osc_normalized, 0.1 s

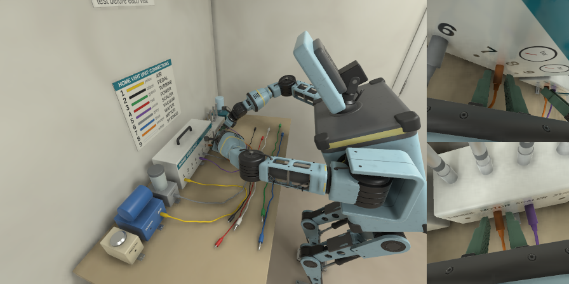R 711 -312 49, 63 -1 -77, 0 -100 1, 26. L 705 -125 48, 62 -45 -64, -2 -83 56, 22. Base. Camera 283 757 729, 35 -75 -56, -93 -37 -9

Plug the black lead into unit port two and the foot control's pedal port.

[-0.048, -0.006, 0.064, 0.000, 0.000, 0.000, 0.52, -0.047, 0.042, 0.059, 0.000, 0.001, 0.013, 0.59, 0.000, 0.000, 0.000]
